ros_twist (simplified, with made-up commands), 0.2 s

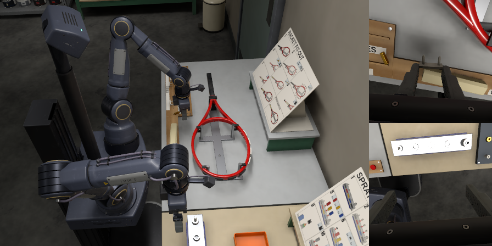R 307 -387 345, 0 0 -100, 0 -100 0, 110. L 349 260 93, 0 1 -100, 11 -99 -1, 35. Base. Camera 322 -901 1231, 2 70 -72, 100 -5 -3

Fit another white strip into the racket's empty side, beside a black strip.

right_twist: {linear: {x: -0.001, y: -0.002, z: 0.000}, angular: {x: 0.00, y: 0.00, z: 0.00}}
right_gripper: {position: 0.110}
left_twist: {linear: {x: 0.004, y: -0.281, z: 0.056}, angular: {x: -0.01, y: 0.03, z: 0.30}}
left_gripper: {position: 0.000}
cmd_vel: {linear: {x: 0.000, y: 0.000}, angular: {z: 0.00}}
